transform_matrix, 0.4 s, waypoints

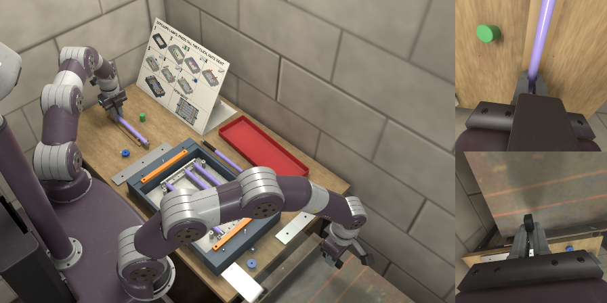R 479 -446 123, -2 1 -100, -100 -1 2, 14. L 413 537 21, 0 0 -100, -100 1 0, 15. Base. Camera -128 -682 1241, 45 48 -75, 73 -68 -1
right matrix: 0.014 -1.000 -0.016 0.479 -1.000 -0.014 0.008 -0.446 -0.008 0.016 -1.000 0.123; gripper: 0.014
left matrix: -0.009 -1.000 0.005 0.413 -1.000 0.009 0.002 0.537 -0.002 -0.005 -1.000 0.021; gripper: 0.015
base: 0.000 0.000 0.000

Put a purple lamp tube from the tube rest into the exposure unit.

right matrix: 0.014 -0.999 -0.034 0.479 -1.000 -0.014 0.009 -0.446 -0.009 0.034 -0.999 0.125; gripper: 0.007
left matrix: -0.009 -1.000 0.002 0.414 -1.000 0.009 0.001 0.537 -0.001 -0.002 -1.000 0.027; gripper: 0.009
